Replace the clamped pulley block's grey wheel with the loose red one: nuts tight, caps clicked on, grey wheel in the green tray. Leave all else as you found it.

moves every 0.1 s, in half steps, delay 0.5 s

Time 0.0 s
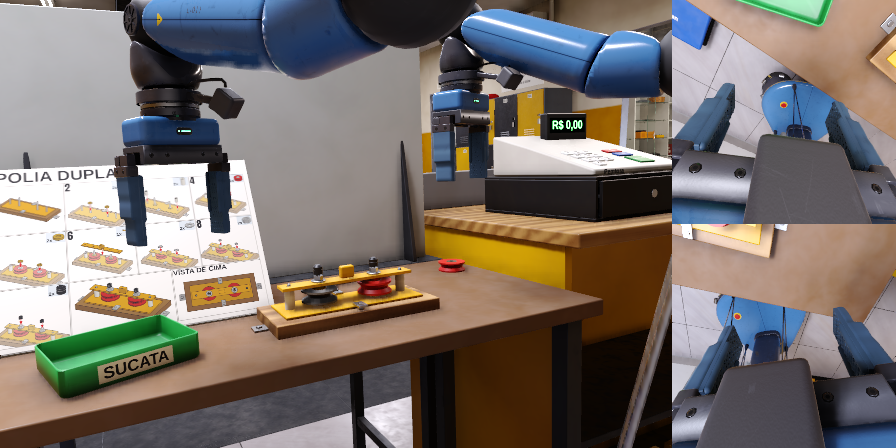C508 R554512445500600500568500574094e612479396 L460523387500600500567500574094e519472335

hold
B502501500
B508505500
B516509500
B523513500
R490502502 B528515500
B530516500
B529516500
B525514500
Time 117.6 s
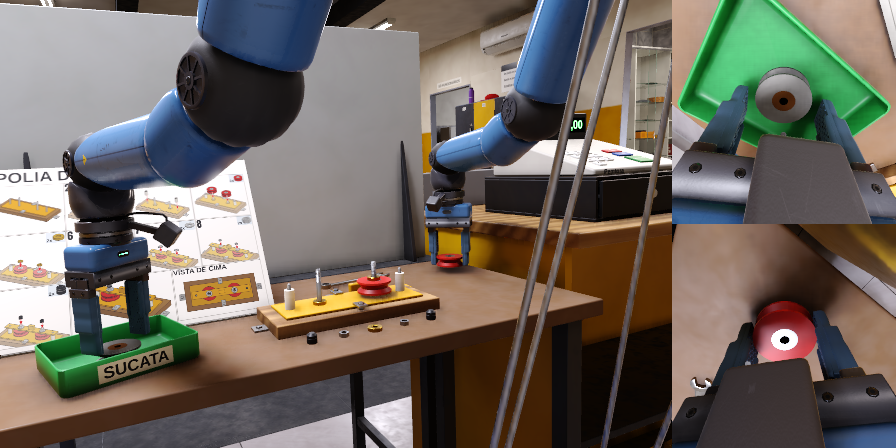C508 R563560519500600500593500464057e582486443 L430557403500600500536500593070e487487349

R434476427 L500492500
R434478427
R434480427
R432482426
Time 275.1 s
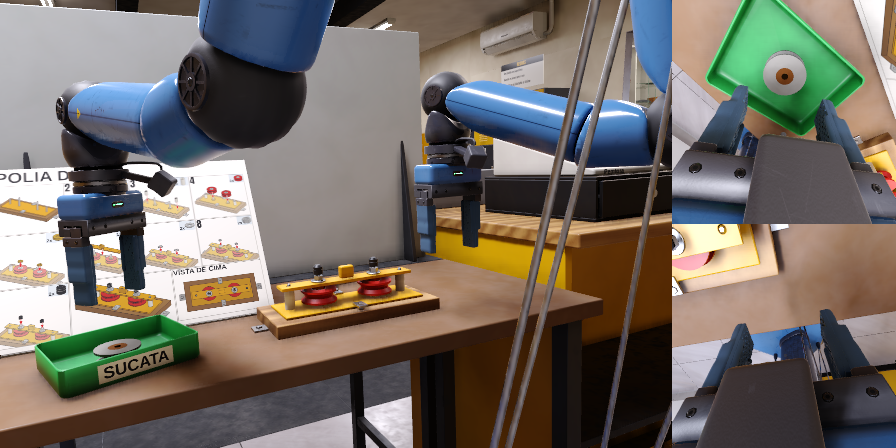C508 R547539441500600500591500541070e604498387 L430543403500600500536500593070e488488348

done
